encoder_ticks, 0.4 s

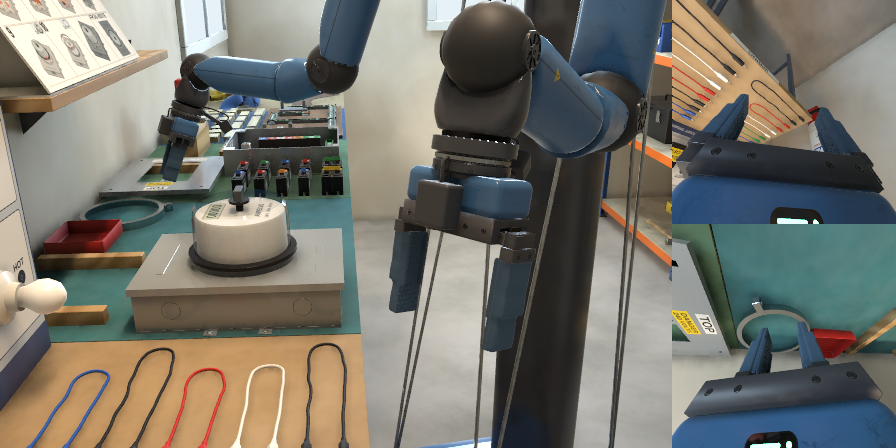R joints 69 13 80 17 -79 -51, 318 -652 100, 36 -12 -92, 33 94 0, 38. L joints 11 10 106 0 -101 -11, 526 305 203, 24 5 -97, -1 100 5, 94. Torso joints 845. Base. Camera 918 635 475, -60 -72 -35, -76 64 -3
2832,2197,2961,2245,1149,1470,38,2178,2156,3251,2048,899,1919,94,845,0,0,2048

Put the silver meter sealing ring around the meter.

2880,2287,2768,2267,1217,1341,38,2179,2157,3250,2048,900,1918,94,845,0,0,2048
